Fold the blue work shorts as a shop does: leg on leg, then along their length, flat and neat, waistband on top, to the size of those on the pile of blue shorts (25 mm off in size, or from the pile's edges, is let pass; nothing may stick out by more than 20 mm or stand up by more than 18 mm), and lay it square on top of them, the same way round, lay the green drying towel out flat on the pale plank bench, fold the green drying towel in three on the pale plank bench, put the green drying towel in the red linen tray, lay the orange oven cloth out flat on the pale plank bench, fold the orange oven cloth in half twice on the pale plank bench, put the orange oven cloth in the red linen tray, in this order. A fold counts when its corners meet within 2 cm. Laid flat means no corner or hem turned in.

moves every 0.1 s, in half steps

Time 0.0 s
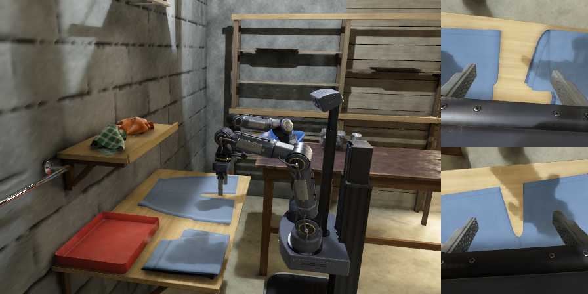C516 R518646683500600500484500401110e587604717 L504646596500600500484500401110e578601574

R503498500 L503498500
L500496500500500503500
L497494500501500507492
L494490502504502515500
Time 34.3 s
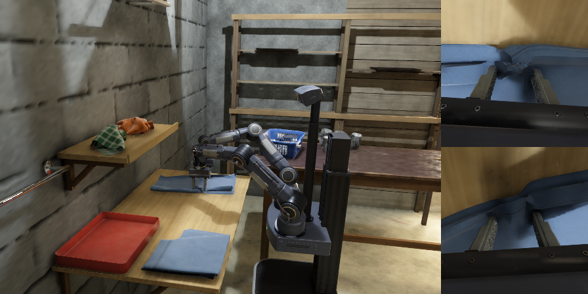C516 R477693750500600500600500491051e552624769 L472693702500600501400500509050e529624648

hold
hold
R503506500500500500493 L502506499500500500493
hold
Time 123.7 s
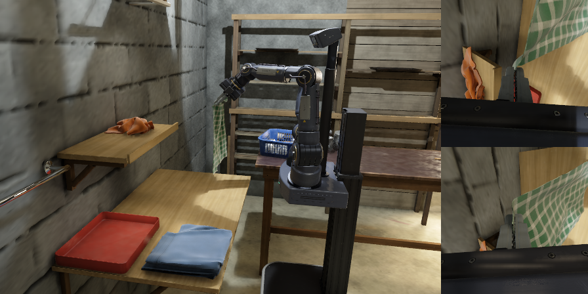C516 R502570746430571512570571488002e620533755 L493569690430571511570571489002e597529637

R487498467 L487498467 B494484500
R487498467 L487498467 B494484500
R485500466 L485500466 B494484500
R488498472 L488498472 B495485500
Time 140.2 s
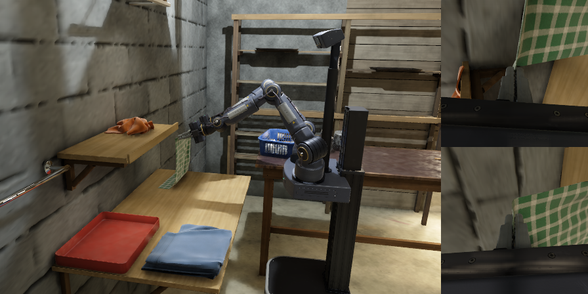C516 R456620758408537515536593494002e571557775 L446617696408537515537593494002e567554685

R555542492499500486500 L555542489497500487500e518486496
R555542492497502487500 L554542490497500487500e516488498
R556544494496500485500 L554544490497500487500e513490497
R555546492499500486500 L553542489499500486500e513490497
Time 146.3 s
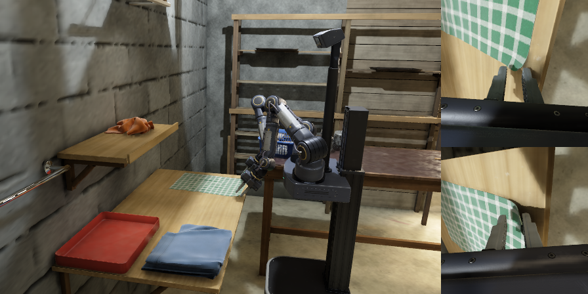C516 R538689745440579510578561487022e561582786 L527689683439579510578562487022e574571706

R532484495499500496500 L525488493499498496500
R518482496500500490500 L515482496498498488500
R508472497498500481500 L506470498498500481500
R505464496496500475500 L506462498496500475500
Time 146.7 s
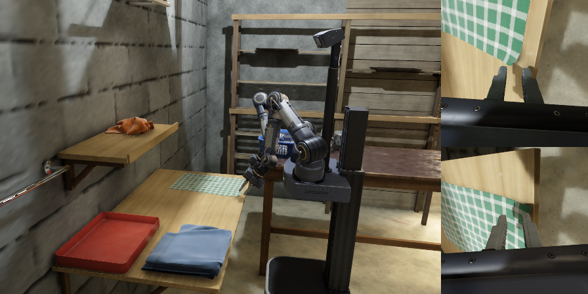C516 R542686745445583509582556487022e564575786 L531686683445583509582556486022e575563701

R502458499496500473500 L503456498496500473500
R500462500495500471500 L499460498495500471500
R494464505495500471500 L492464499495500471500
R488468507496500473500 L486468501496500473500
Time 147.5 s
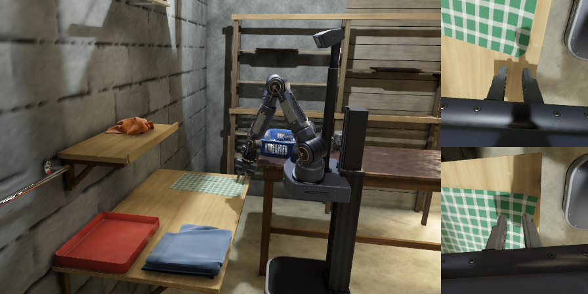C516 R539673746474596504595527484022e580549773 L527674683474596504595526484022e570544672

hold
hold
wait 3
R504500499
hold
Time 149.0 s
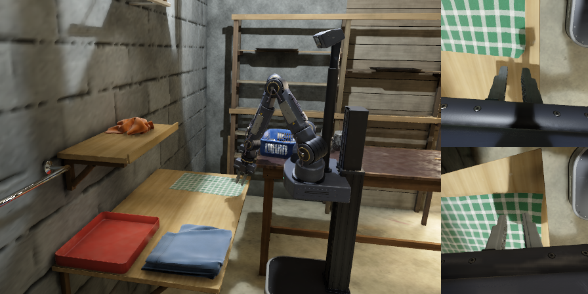C516 R536673747474597503592526470022e580549773 L527675683476597506590525465020e567544669

R482492507491528502500 L502506499494540499497
R482492507490528503500 L500506497494540499496
R482492507490528503500 L502506499494538499500
R482490507490528503504 L502506499492540499500
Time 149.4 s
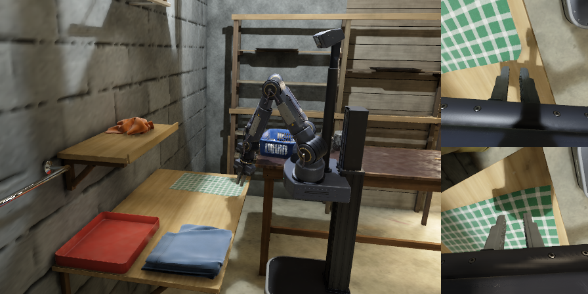C516 R532671749473596501584524451025e581549775 L527676683478597508577522440015e563545665

R482490507491528502500 L502506499492540499500
R482492507491528502500 L502506499493540498497
R482492507491528502500 L500506497494540499500e476510470
R479492506490528503500 L500506497494540499500
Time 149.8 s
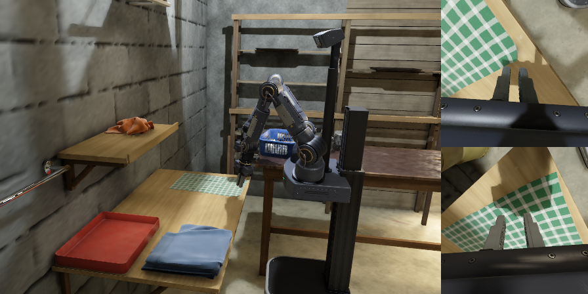C516 R528670751472596501570521432026e582549775 L527678683482598509554518417012e560547661

R482490507490528503500 L502506499494540499500
R482490507491528502503 L502506499494540499500
R482492507491528502500 L502508499493540501500
R481492508491528502500 L502508499493540501497
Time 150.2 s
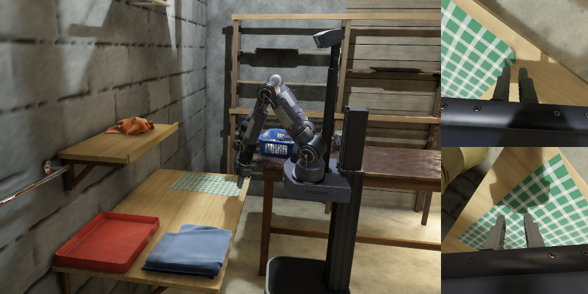C516 R523668752470596500554517418026e582549776 L527679683485598509528513405012e556548656

R481492508490528503500 L502506499493540498500
R482490507490528503500 L500506497493540498500
R482490507492528503500 L500506497494538499500
R482490507492528503500 L502506499493540501500
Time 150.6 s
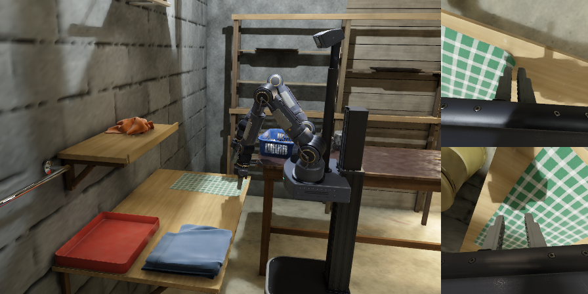C516 R519666754469595500536512408029e582549776 L527681682488599508501508400007e552551652

R481492508490528503500 L502506499493540501500
R481492508490528503503 L502506499493540498492
R482492507491528502500 L500506497493540498500e479518473
R482490507491528502500 L500506497494540499500
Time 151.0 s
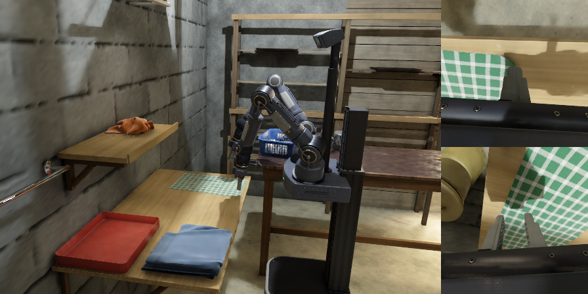C516 R515665756467594500517506402029e581549775 L527682682491599506472503404000e549553648

R484492505491526502500 L500506497494536499500
R487492506492522503500 L502504499494530499500
R488494504494516502500 L502504499496524501500
R492494503496510501500 L502502499497516500500
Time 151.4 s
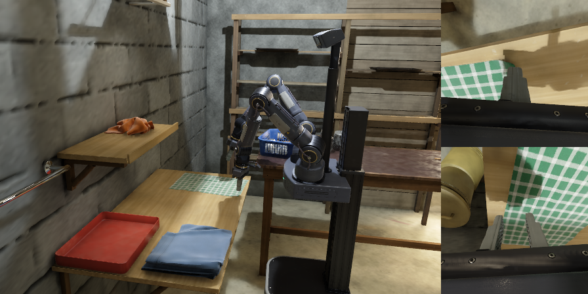C516 R512664757466594500503501400032e581549775 L526683682492600505453500412000e547555646

R498498501497506500500
L502500499500502500500
R502498499
hold
hold
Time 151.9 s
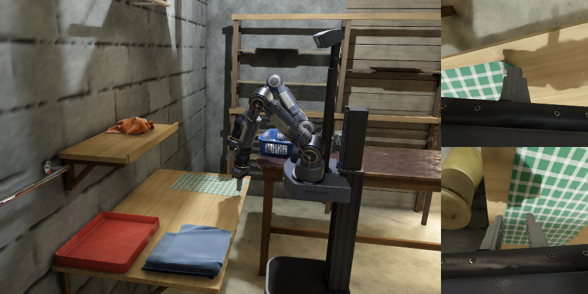C516 R512664757466594499501500400032e581549775 L526684682493600504451500413000e546556646

hold
R498500491 L503498500500496500500
R492502481501500502496e487506493 L501498502500490500510
R488506469 L500498503500482500507
R483510460502500499492 L500500503500474497509
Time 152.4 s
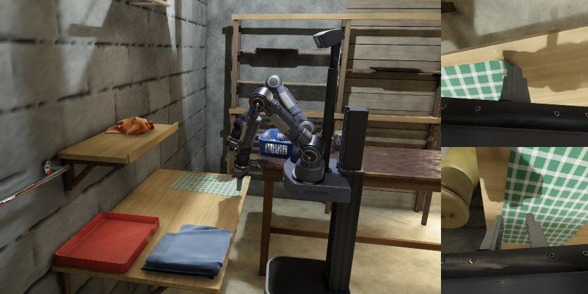C516 R510664754465594500501500400032e578550774 L526684682493600504457500410000e547556647

R478512453 L499500506500468497500
R476516450499500498496 L499502506500466497500
R480520452 L501502504500464497506
R481522454500500500496 L500502503500464497506
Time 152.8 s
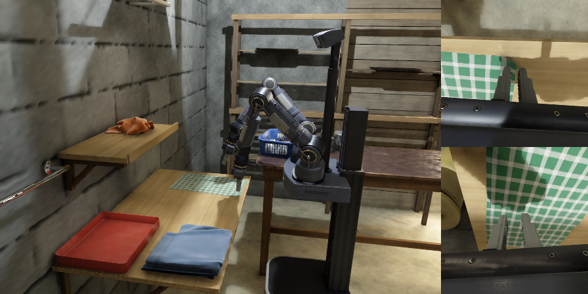C516 R505668744467594500501500400020e571553768 L526684683494600502480501402010e547556650

R481526457 L500502503500462497500
R482528461502500499496 L501504504500462497503
R487530467 L501504504500464497500
R488530469499500498497 L501506504500464497504
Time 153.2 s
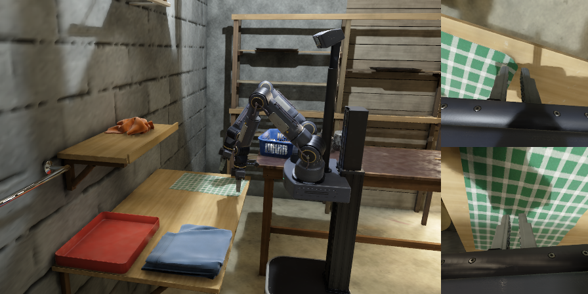C516 R501674736468595500501501400012e564558760 L526685684496600501507501400017e547556654

R489530473 L501506502500464497500e493508508
R490534477 L501506502500464497503
R493534482500500500500 L501508502500464497500
R496536485500500500492 L503510500500464497503
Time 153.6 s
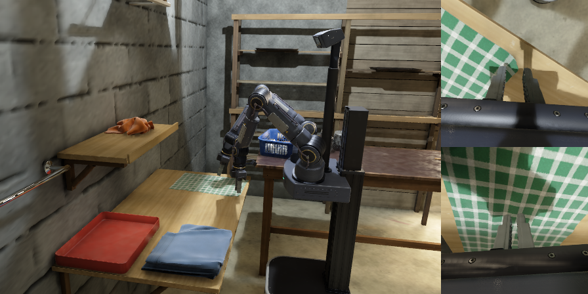C516 R499680732468595500501500400007e559563756 L526686685498600501529501404024e547557656

R498536491 L503510500500464497500
R499538496500500500500 L502510499500468497500
R502536496 L501518502500480497500
R502536499 L501526502
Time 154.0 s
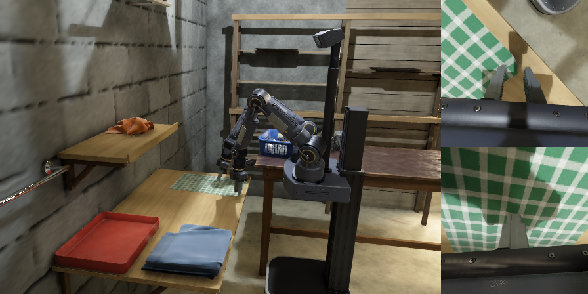C516 R499689730469595500501500400000e554568752 L526689685500600500551500414027e545559659

R502528499500500500500 L502526499
R503520500 L502520499
R503510500 L502510499
hold
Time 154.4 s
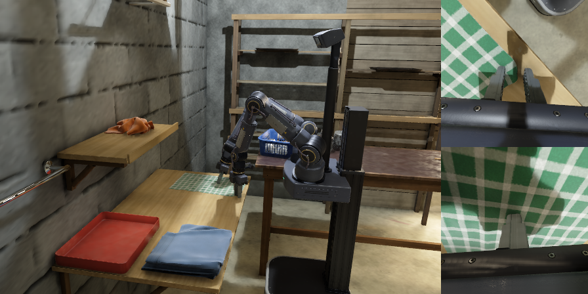C516 R498693730468595500501500400000e553570750 L526693685500600500552500414027e544562661

hold
L501504502500500500495
L500504503500500500489
L499504506
L499504506500500500484
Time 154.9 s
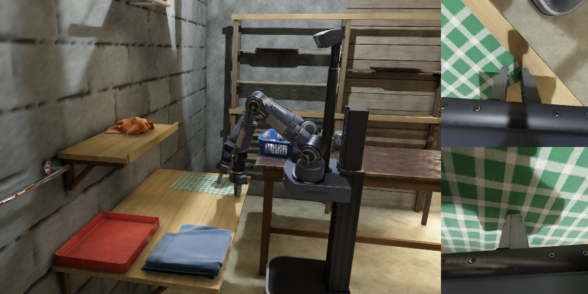C516 R498693730468595500501500400000e553570750 L525693686500600501552501414017e544563661

L500504503
L501504502499500498497
L500504503
L500504503499500498495
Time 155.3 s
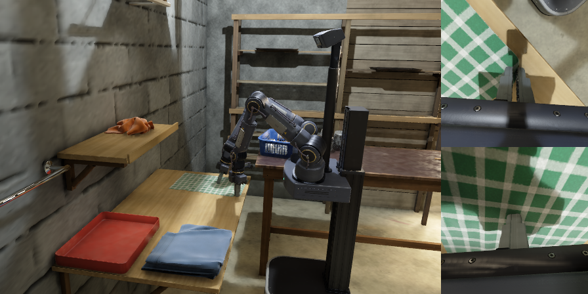C516 R498693730468595500501500400000e553570750 L525693687500600501552501415002e543563661

L501504504
L501504504
hold
hold
L501504502
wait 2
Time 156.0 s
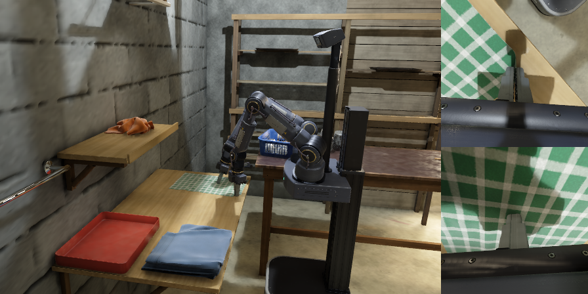C516 R498693730468595500501500400000e553570750 L524693687500600500552500415002e543563662

L501500502505500503500
L500498503511500507500
L500492503516502510500
L501486502521502514500
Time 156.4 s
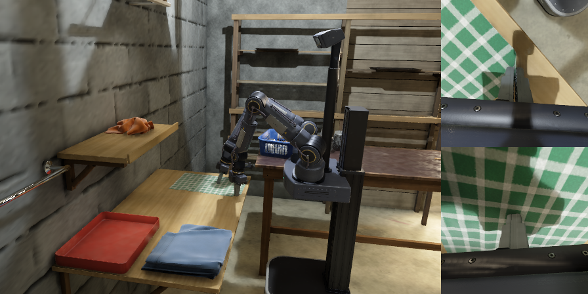C516 R498693730468595500501500400000e553570750 L524693688497600505552506415002e544562660

L500482503526500517500
L500482503529500518500
L500484503533500519500
L500486503533500519500
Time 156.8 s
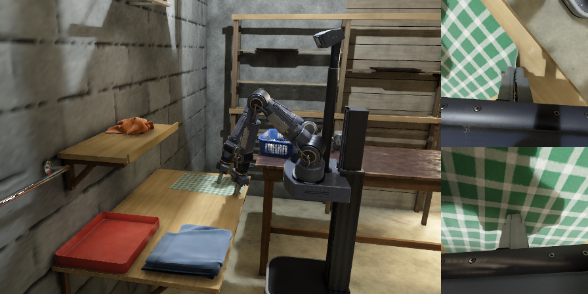C516 R498693730468595500501500400000e553570750 L524690688484595526549531418002e545559654

L500488503533500519500
L501492504533500519500e482518471
L501494502533500519500e478526472
L501492502533500519500
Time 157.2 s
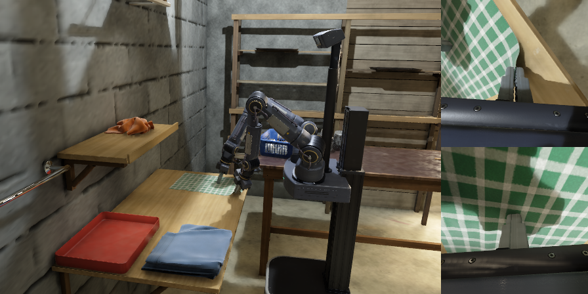C516 R498693730468595500501500400000e553570750 L524688689472584547543555429002e542562648

L501490502533500519500
L501492502533500519500
L503492500529500518500
L502492499525500516500
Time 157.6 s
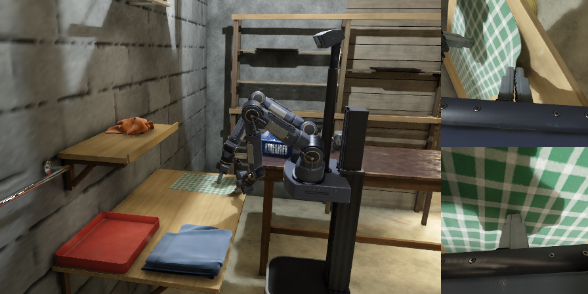C516 R498693730468595500501500400000e553570750 L524686689462567564535574443002e536570640

L502492499520500512500
L502496499515500509500
hold
hold
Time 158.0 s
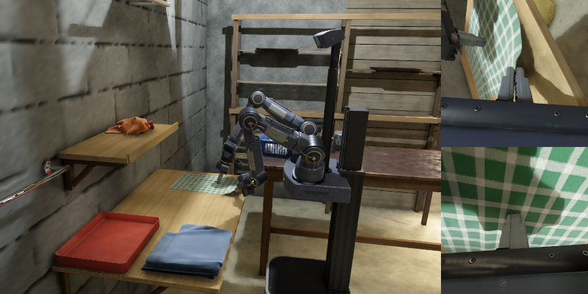C516 R498693730468595500501500400000e553570750 L524686688458557570530582451002e533576635

L501498502
hold
hold
hold
L501500502
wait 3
L501500502500500500509
hold
hold
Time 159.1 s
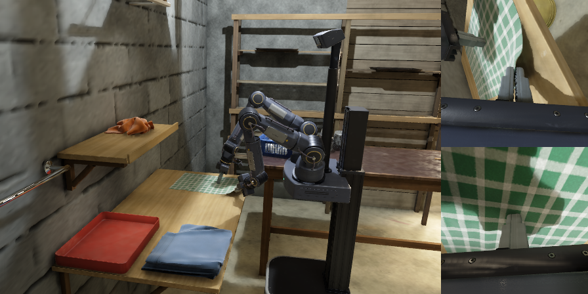C516 R498693730468595500501500400000e553570750 L524686689458557570530582451003e533577635

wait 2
L502498499
L503498498
L505498493
L507496492
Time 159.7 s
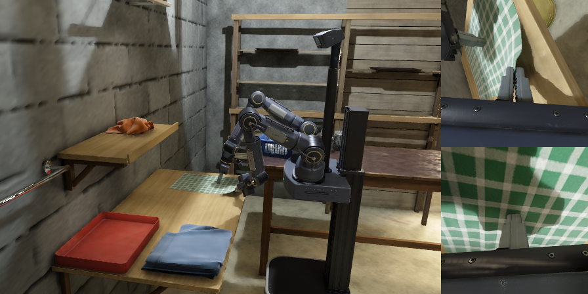C516 R498693730468595500501500400000e553570750 L524686688458557570530582451003e533577635

L507496492
L507498492
L508498491
L508498491
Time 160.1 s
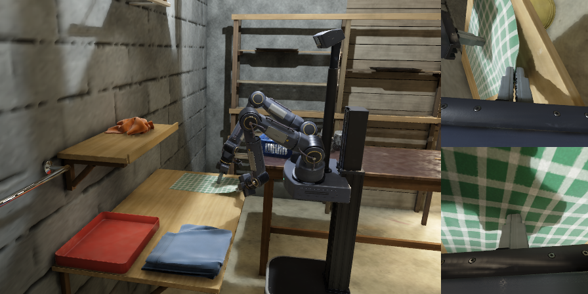C516 R498693730468595500501500400000e553570750 L525685687458557570530582451003e533576634

L507498492
L507498492
L507496492
L507496492
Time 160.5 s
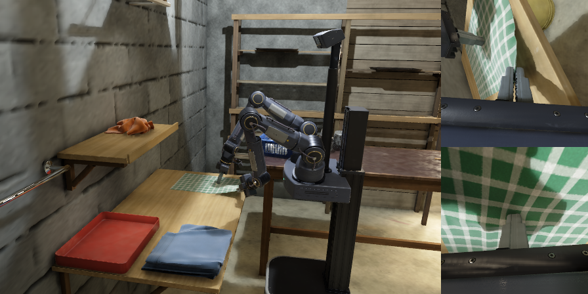C516 R498693730468595500501500400000e553570750 L526685685458557570530582451003e533576632

L507498492
L508498491
L508498491e500500500
L507496489
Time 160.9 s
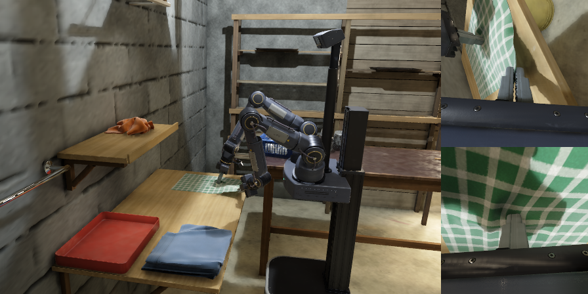C516 R498693730468595500501500400000e553570750 L527685683458557570530582451003e534576631

L507496492
L507498489
L507498489
hold
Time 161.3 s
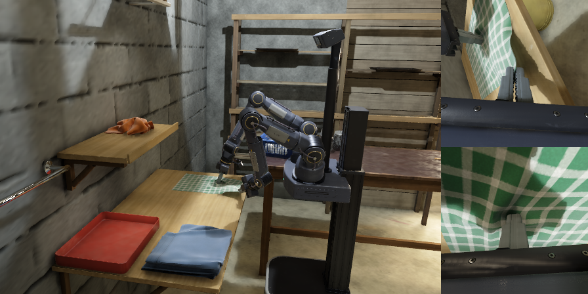C516 R498693730468595500501500400000e553570750 L528684682458557570530582451003e534576630

hold
hold
hold
hold
L503498498500500500509
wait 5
L503498498
L506498495
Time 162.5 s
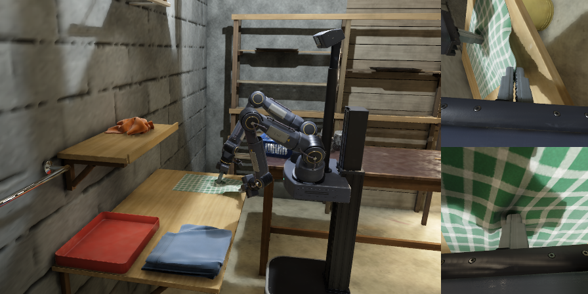C516 R498693730468595499501500400000e553570750 L528684681458557570530582451003e534576630

L507498492
L507498492
L507496492
L507496492
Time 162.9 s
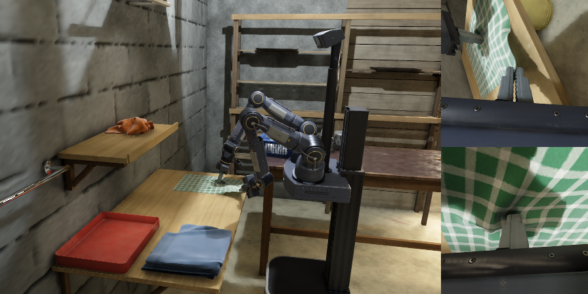C516 R498693730468595499501500400000e553570750 L529684680458557570530582451003e534576629

L505498491500500500509
L505498491
L507498492
L506496495500500500497
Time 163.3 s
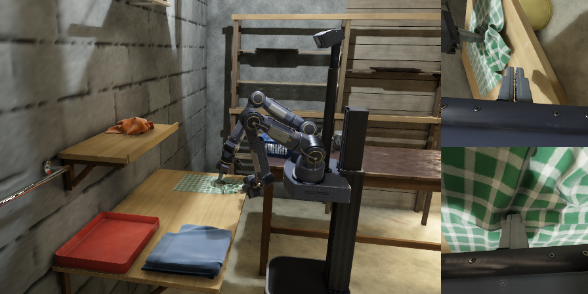C516 R498693730468595499501500400000e553570750 L530684678458557571530582451002e534575627

L506498495
L503498495
hold
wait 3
R501498502500500500500
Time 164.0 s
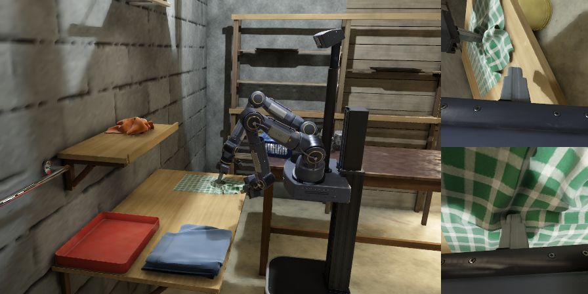C516 R498693730468595499501500400000e553570750 L531683677458557571530582451000e535575627

hold
hold
R503500500
hold
R503498500 L503498500498500501500
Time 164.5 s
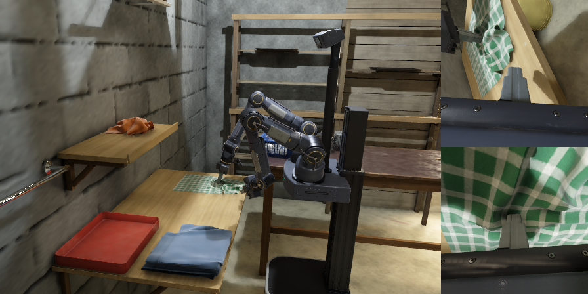C516 R498693730469595500501500400000e553570750 L530683677458557571530582451000e535575627

R503494500 L503492500494502502500
R503486500 L500484500488502504500
R501478502500500503500 L497476502482504507500
R500472503 L494470505475506507500
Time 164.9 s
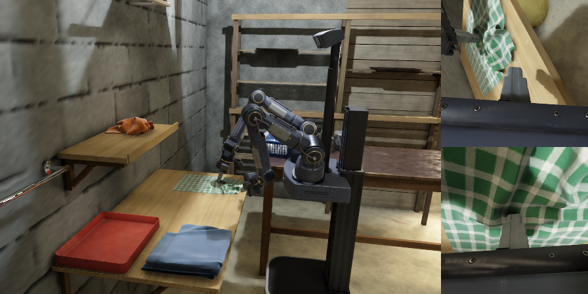C516 R498690730468595499501500400000e554568751 L530681677457561567527579445000e537570630

R497466505500500503500 L485466507467508511500
R495464507500500503500 L479464509464508513500
R493466508 L473468511464508513500
R493466508500500503500 L469470512463508511500
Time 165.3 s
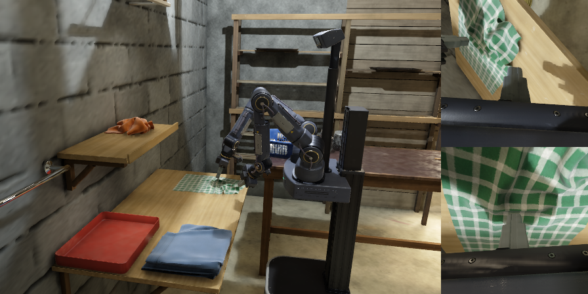C516 R497684731466594499501500400000e557564753 L526674679456572554517566427000e548554640

R488464514501502507500 L460474514463508511500e557450572
R485464522500504510500 L449474520464510513500
R475462536500506513500 L433478528464510513500
R466464547501508514500 L419480533467510513500
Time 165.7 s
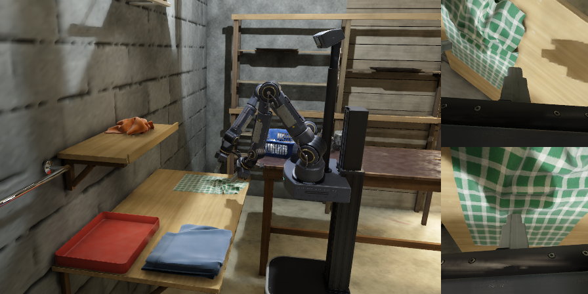C516 R494678734462592500499500400000e560561755 L518670682453579540508549413000e558546654

R458466556501508514500 L406482539467510513500
R455472556501506514500 L401486536467510513500
R454478555500506516500 L398490535467510513500
R458486546501508514500 L404496530472508512500
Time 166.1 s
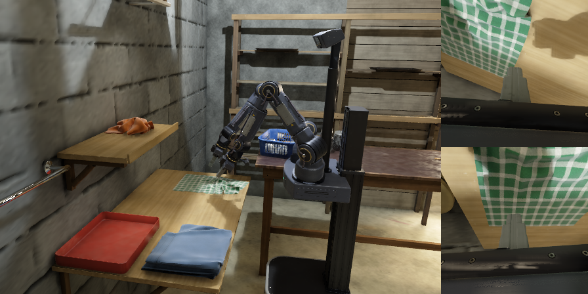C516 R484671747452587503494500400000e562560759 L495667691447582523497525403000e561549668

R461494541501508514500 L410504528477508510500
R463500534502508512500 L412512527482508509500
R465506533502506512500 L412520524485508510500
R465512530502506512500 L413526523485510510500
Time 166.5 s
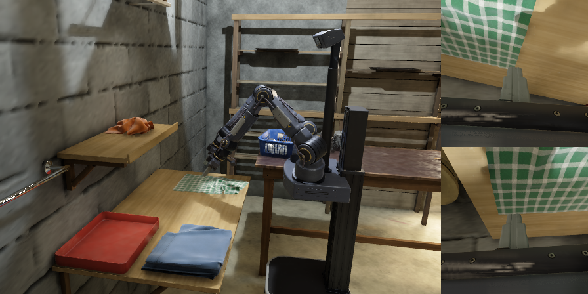C516 R477671754446584506489500401000e559562757 L479668696444581515491512401000e555558677

R467514526502506512500 L422530518486508508500
R472516520502506509500 L433532515489506509500
R480514513501506507500 L449526513492506506500
R486510508502504506500 L466518509494504505500
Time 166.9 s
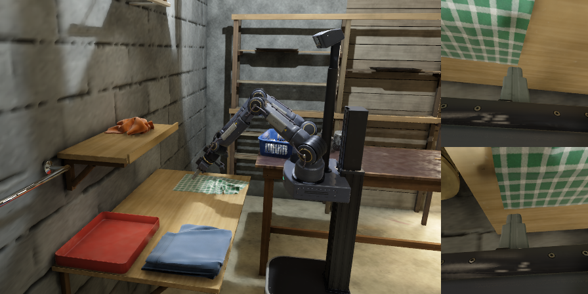C516 R470675759440579509484499401000e555567750 L462675701440579511484501401000e548570681

R492502503501502504500 L484508502
R500500500 L497502500
hold
hold
